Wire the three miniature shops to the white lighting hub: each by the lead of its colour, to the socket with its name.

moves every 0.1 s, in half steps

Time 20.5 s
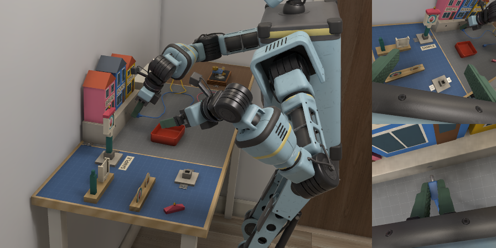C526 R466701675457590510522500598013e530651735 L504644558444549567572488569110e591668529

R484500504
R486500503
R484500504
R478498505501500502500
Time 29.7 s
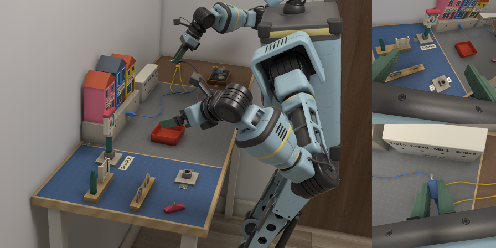C526 R499678762450587494487500599013e592636805 L504644557444549567572488569110e591668529

R482544555499536503500
R481552549501536502500
R478558541501534502500
R477564533501530502500
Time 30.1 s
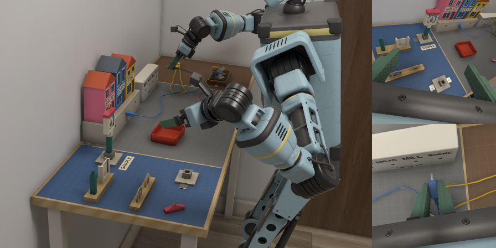C526 R494690772449586507513500599013e592639804 L504644557444549567572488569110e591668529

R478568526501524502500
R482560518501514502500
R487542510
R493524503
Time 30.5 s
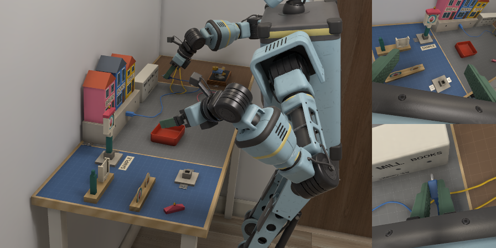C526 R491701776449585511522500598013e588645802 L504644558444549567572488569110e591668529

R498510501
hold
hold
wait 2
R499500498500500494500
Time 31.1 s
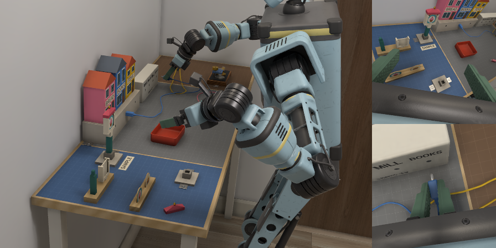C526 R491702775449585511522500598013e588645802 L504644557444549567572488569110e591668529

R499500498497500488500
R499500498497500488500
R500500500498500490500
R499498498498500494500
